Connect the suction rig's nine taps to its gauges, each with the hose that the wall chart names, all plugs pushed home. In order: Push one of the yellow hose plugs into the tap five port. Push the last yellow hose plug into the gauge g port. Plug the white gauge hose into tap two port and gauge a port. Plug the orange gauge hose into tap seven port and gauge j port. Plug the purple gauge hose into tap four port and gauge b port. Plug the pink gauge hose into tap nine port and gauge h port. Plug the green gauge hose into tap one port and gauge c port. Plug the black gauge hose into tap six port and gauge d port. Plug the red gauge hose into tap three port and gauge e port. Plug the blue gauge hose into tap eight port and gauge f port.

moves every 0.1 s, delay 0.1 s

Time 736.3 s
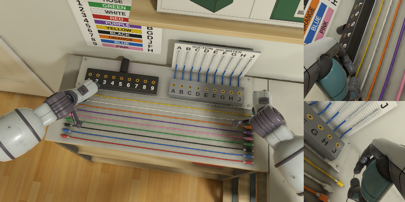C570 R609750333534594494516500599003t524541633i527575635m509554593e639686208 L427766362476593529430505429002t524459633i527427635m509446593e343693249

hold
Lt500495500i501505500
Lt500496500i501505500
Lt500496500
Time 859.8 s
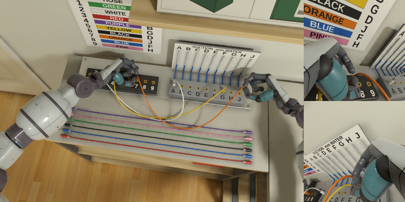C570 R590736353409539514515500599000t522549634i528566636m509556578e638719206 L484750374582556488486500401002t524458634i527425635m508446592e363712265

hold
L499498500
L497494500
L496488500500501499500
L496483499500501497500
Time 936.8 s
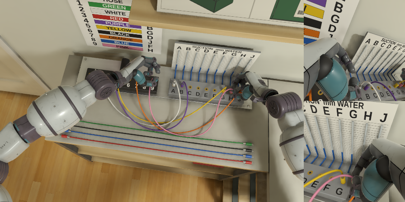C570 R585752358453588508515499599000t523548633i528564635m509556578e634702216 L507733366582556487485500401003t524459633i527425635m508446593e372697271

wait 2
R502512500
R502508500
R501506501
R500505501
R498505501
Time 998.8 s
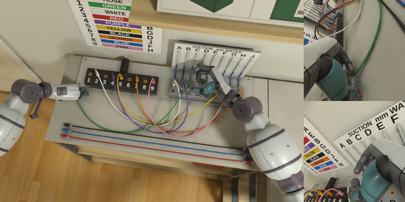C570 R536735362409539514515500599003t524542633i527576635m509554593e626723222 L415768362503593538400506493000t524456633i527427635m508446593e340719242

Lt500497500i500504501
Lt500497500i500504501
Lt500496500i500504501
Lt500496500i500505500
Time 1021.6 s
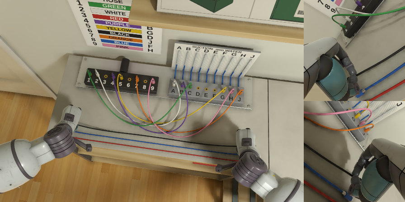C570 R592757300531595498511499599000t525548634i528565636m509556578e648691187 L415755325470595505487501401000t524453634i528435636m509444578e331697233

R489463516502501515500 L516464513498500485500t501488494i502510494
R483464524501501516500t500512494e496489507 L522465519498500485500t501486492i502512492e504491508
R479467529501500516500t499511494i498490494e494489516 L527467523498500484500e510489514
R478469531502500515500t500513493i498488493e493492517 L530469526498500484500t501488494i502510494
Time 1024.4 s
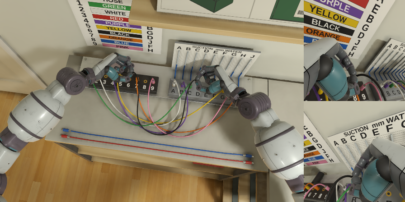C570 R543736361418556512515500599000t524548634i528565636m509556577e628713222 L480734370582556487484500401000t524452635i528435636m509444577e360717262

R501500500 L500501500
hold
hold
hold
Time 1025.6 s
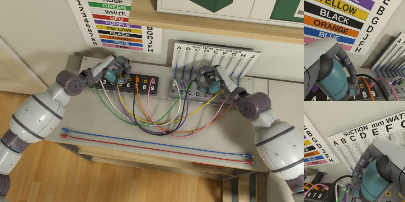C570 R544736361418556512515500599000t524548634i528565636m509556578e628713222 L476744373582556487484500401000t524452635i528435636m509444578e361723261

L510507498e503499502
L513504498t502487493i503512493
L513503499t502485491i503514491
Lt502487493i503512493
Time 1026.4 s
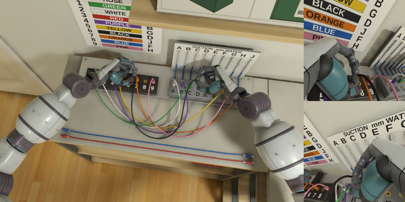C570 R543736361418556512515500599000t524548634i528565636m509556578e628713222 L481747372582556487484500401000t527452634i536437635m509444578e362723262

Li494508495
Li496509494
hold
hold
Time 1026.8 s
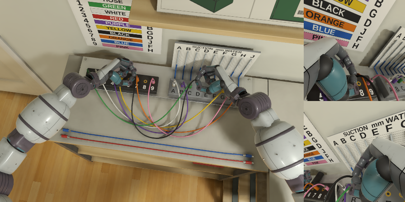C570 R544736361418556512515500599000t524548634i528565636m509556578e628713222 L481747372582556487484500401000t522452634i528435636m509444578e362723262

L499499500
hold
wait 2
L500501499
L500502498
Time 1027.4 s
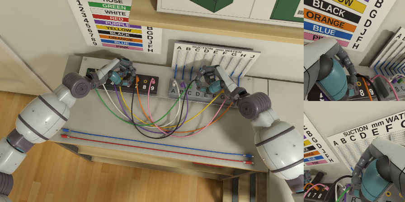C570 R544736361418556512515500599000t524548634i528565636m509556578e628713222 L481747372582556487484500401000t522452634i528435636m509444578e362723262

L499504499
L498506500
L498507501
L499506501
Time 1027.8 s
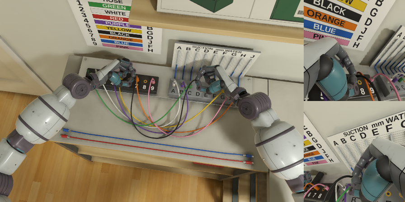C570 R544736361418556512515500599000t524548634i528565636m509556578e628713222 L480749371582556487485500401000t522452634i528435636m509444578e362724261

L499505501t504486492i503513492
L498505501t504484491i503515490
L498504502t505482490i504516489
L499503502500500499500t505480488i504518487
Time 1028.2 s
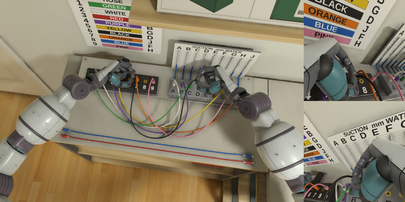C570 R544736361418556512515500599000t524548634i528565636m509556578e628713222 L480750372582556487485500401000t522452634i528435636m509444578e362725261

Lt505478487i504520486
Lt506477486i505521485
hold
hold
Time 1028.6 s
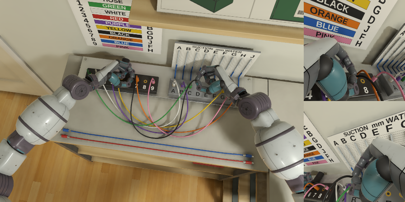C570 R544736361418556512515500599000t524548634i528565636m509556578e628713222 L479750372582556488485500401000t522452634i528435636m509444578e362725261

L498501502500500504500
L496499503501500509500
L495500504502501513500
L494500504502501516500e503474509
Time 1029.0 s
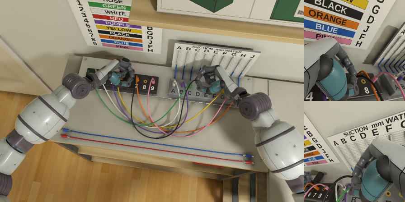C570 R544736361418556512515500599000t524548634i528565636m509556578e628713222 L479750372576563489485500401000t522452634i528436636m509444578e362720262

L494501504502500518500
L494501504502500519500
L494503504502500519500
L495503504502500517500
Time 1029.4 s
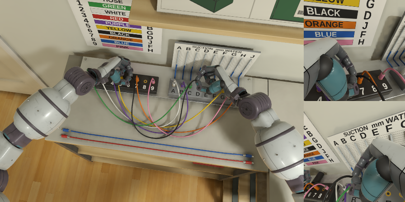C570 R544736361418556512515500599000t524548634i528565636m509556578e628713222 L477749373560579491485501401000t522452634i528436636m509444578e364712265

L497504503501500511500
hold
hold
L498505501500500501500
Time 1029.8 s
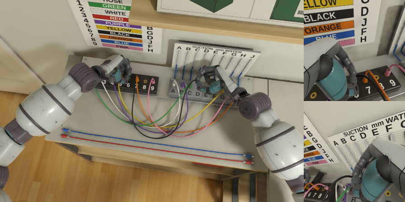C570 R544736361418556512515500599000t524548634i528565636m509556578e628713222 L475749374547588493485500401000t522452634i528436636m509444578e366707268

L499506501
L499510501
L499514502
L499515502
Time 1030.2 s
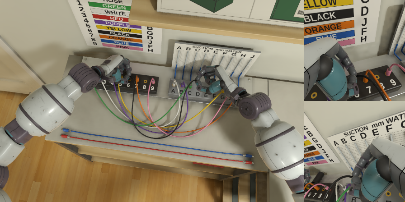C570 R544736360418556512515500599000t524548634i528565636m509556578e628713222 L475750374547588493485501401000t522452634i528436636m509444578e366707268

L499516502
hold
L499513501
L500514500
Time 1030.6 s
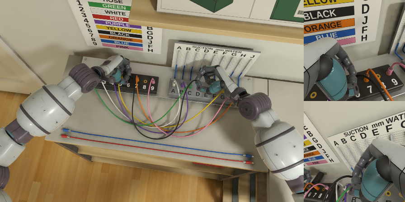C570 R544736360418556512515500599000t524548634i528565636m509556578e628713222 L474751375547588494485501401000t522452634i528436636m509444578e366708268

hold
L500515500
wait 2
L500511500
L500507500
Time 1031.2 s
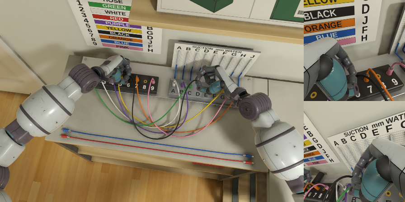C570 R544736360418556512515500599000t524548634i528565636m509556578e628713222 L474751375547588494485501401000t522452634i528436636m509444578e366708267

L500503500
L500501500
L500500500
hold
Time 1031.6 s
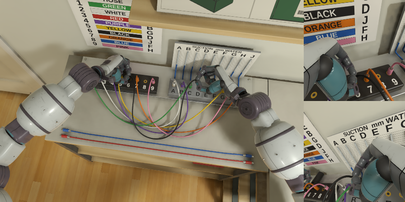C570 R544736361418556512515500599000t524548634i528565636m509556578e628713222 L474750375547588493485500401000t522452634i528436636m509444578e366708268

hold
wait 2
Lt504483490i503514490m500501503
L500502500t503496496i501500496m500502509
Lt502506499i499491499m500501508
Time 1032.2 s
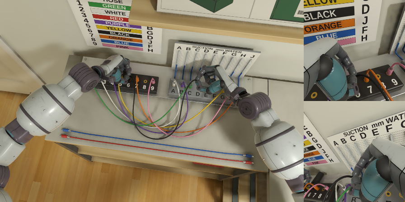C570 R544736361418556512515500599000t524548634i528565636m509556578e628713222 L474750375547588493485500401000t522452634i528435636m509445580e366708268

Lt502507500i498489500m500502510
Lt502508501i498490501m500499510
Lt500504500i499496500m499499510
L500503501500500500500t500501500m499497509
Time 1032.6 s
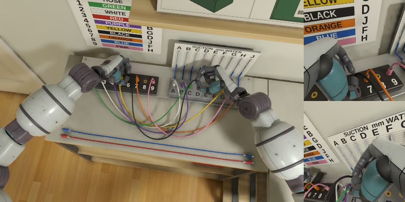C570 R544736361418556512515500599000t524548634i528565636m509556578e628713222 L474750375546588493485501401003t525459633i526424635m509447591e366708267

L500503501i500501500
L498499501
L497494502499500499500m500498505
L496489501499500494500
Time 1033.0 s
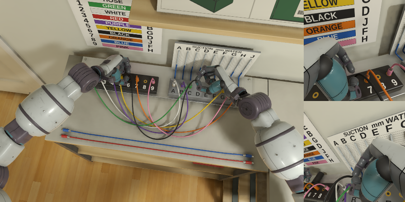C570 R544736361418556512515500599000t524548634i528565636m509556578e628713222 L474748375546588494485501401003t524459633i526424635m508445596e366707267

L497486500498500489500
L499483498498500485500m500500498
L503483496498501482500e490510491
L506486495497500482500m500501497
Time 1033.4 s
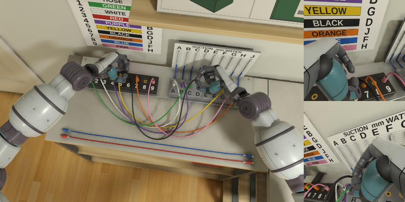C570 R543736361418556512515500599000t524548634i528565636m509556578e628713222 L474741374563577491485500401004t524459633i527425635m508444596e362710264

L509486495497500482500m500501497
L513488493498500482500
L513490493498500484500
L509494496499500490500
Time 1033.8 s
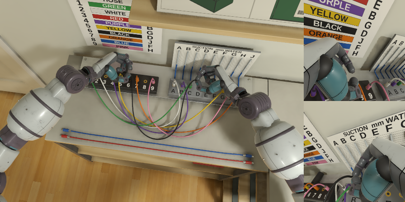C570 R544736361418556512515500599000t524548634i528565636m509556578e628713222 L479735371580559488485500401003t524459633i527425635m509445593e360717262

hold
hold
hold
hold
R505507500
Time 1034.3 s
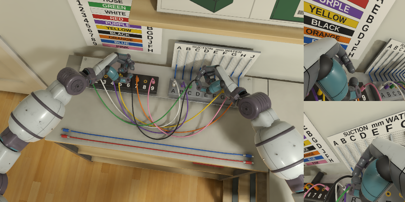C570 R544736361418556512515500599000t524548634i528565636m509556578e628713222 L480734371582556488485500401003t524459633i527425635m509445593e360718262

R510514500
R511518500e502507496
R508518501
R504519500
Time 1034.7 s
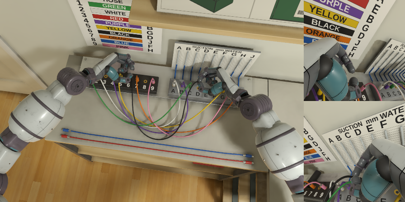C570 R547742361418556512515500599000t524548634i528565636m509556578e629716221 L480734371582556488485500401003t524459633i527425635m509445593e360718262

R500519500
R495512501501501500500
R490507501
R487502501
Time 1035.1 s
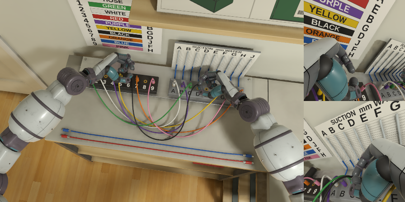C570 R546748361418556513516500599000t524548634i528565636m509556578e628719221 L480734371582556488485500401003t524459633i527425635m509445593e360718262

R488501502
R494501501
R500503500
hold
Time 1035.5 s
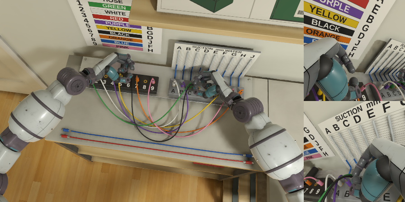C570 R543749362418556513516500599000t524548634i528565636m509556578e627719222 L480734371582556488485500401003t524459633i527425635m509445593e360718262

hold
hold
R500500500
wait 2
R500501501
R501503501
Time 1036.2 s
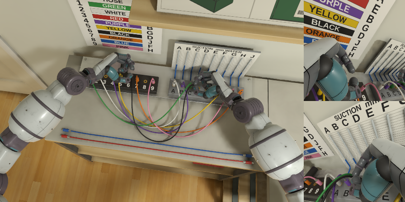C570 R543750362418556513516500599000t524548634i528565636m509556578e627719222 L480734371582556488485500401003t524459633i527425635m509445593e360718262

R501506500
R501506500
R501505501
R502504501e500499500
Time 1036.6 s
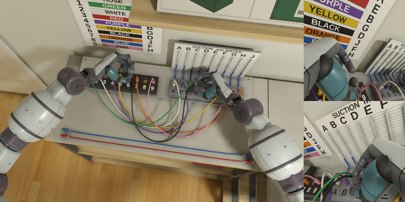C570 R544752362418556513516500599000t524548634i528565636m509556578e626721222 L480734371582556488485500401003t524459633i527425635m509445593e360718262

R502504500
R502503500t502513493i502489493
R502504500t503515492i503487492
R502503501t502517490i502485490
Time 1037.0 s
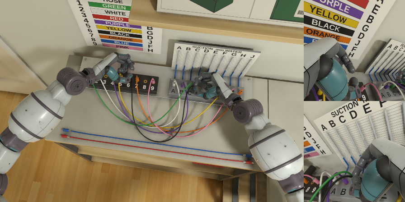C570 R544753362418556513516499599000t525548634i530565636m509556578e627721222 L480734371582556488485500401003t524459633i527425635m509445593e360718262

Rt501515491i500487491
Rt503517490i503485490 L500501500
Rt503519489i503483488
Rt503521487i503481486
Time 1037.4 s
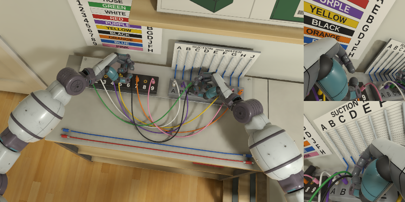C570 R544753362418556513516499599000t524548634i529565636m509556578e626721222 L480734371582556488485500401003t524459633i527425635m509445593e360718262

Rt504523486i504479485
R504503501
R506502501499500501500
R508502502
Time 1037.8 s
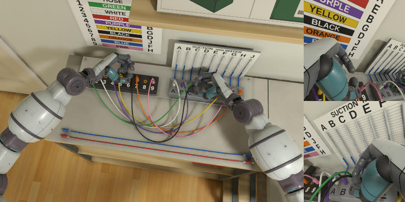C570 R544752362418556513516499599000t524548634i528564636m509556578e627721222 L480734370582556488485500401003t524459633i527425635m509445593e360718262

R509502502500499502500
R509503502
R508503502
R508503502499500501500
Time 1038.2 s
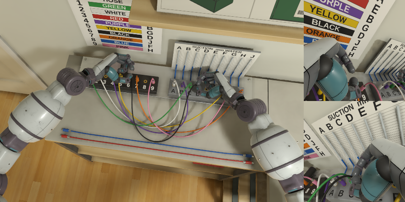C570 R547751362417554513515500599000t524548634i528564636m509556578e626722221 L480734370582556488485500401003t524459633i527425635m509445593e360718262

R508504502
R507504502500500501500
hold
hold
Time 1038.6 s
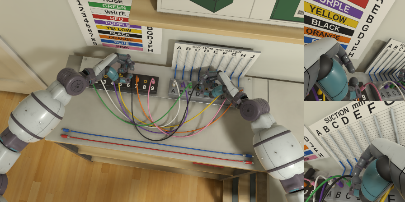C570 R550751363416553513515500599000t524548634i528564636m509556578e626724221 L480734370582556488485500401003t524459633i527425635m509445593e360718262

hold
R500506501
R500510501
R500513501
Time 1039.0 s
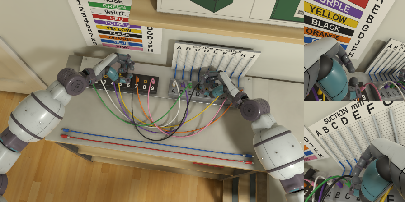C570 R550751363416553513515500599000t524548634i528564636m509556578e626724221 L480734370582556488485500401003t524459633i527425635m509445593e360718262

R500514501
R500515501
hold
hold
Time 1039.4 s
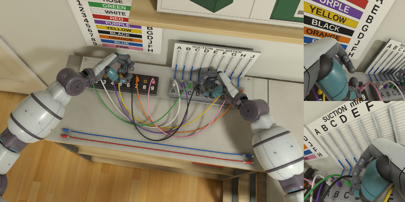C570 R549753363416553513515499599000t524548634i528564636m509556578e626725221 L480734370582556488485501401003t524459633i527425635m509445593e360718262

R501512501
hold
R501513501
R500514501
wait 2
R501509501
R501505501
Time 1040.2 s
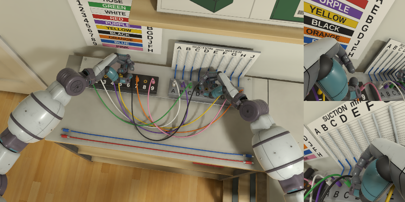C570 R550753363416553513515499599000t524548634i528564636m509556578e626725221 L480734370582556488485501401003t524459633i527425635m509445593e360718262

R500502501
R500499500
hold
R500499501
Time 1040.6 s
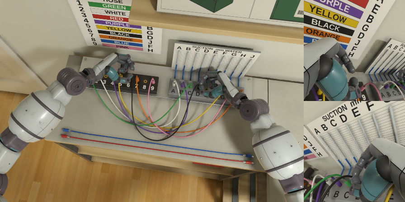C570 R550753363416553513515500599000t524548634i528564636m509556578e626725221 L480734371582556488485500401003t524459633i527425635m509445593e360718262

Rt504523485
hold
Rm500499501
Rt503516489i503486489m500499504
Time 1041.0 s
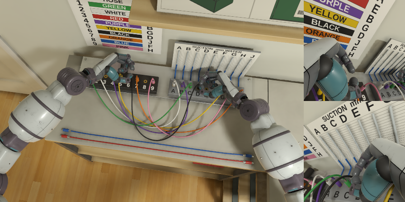C570 R550753363416553513515500599000t524548634i528564636m509556578e626725221 L480734371582556488485500401003t524459633i527425635m509445593e360718262

Rt501504496i500500496m500499507
Rt501494499i499509499m500499512
Rt501493500i499511500m500499510
Rt501492501i499510501
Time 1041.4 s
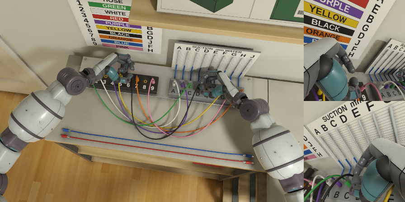C570 R550752363416553513515500599000t524547633i527569634m509554588e626725221 L480734371582556488485500401003t524459633i527425635m509445593e360718262

Rt499496500i499504500m500500503
Rt500499500
R501500500i500499500 L500499500
R502496499499500498500t500501500 L498496500500500502500
R504491499499500496500 L496492500500500504500
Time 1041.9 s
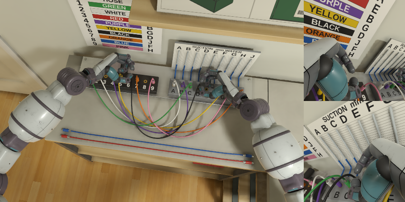C570 R550752363416553512515500599004t524541633i526576635m509554592e626724221 L480734371582556488485500401003t524459633i527425635m509445593e360717262

R506484497499500491500 L493488499501500509500e498479503
R508481495498500485500 L491485498502500514500
R510477492498500482500e508459500 L488483496502500517500
R512478488498500481500e508459498 L484486492502500518500
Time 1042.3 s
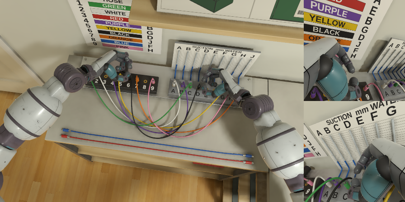C570 R553746362426566511515500599003t524542633i527576635m509554592e629711221 L477729370572568489485500401003t524459633i527425635m509445593e359708263

R514479483497500481500 L480489488502500519500
R516480477497500482500 L477490483502500519500
R518482470497499482500 L474492478502500518500
R520484465497499481500 L470494473502500518500
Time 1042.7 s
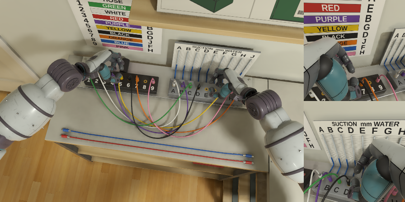C570 R560738353446584508515500599003t524542633i527576635m509554592e634697216 L466725364551585493486500401003t524459633i527425635m509445593e354698259

R521486461497500481500e515476476 L467496469502500518500e479482481
R522489457497500482500e515479474 L465499466502501518500e478485479
R522493455497499484500e516484471 L464502464501501516500e478488477
R522498455497499485500 L465505464500501515500
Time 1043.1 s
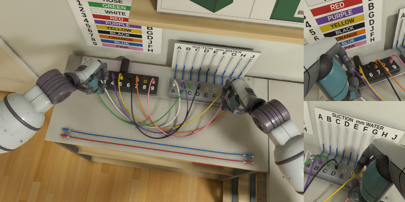C570 R571733335471595506516499599003t524542633i527576635m509554592e641689204 L450725351528596497486501401003t524459633i527425635m509445593e344692250

R521500455497499485500 L465506464501500515500
R520503455496499485500 L465509464501500515500
R520506455497500486500e512496471 L466511464500501514500
R520509455497500486500e511498471 L467513464500501514500
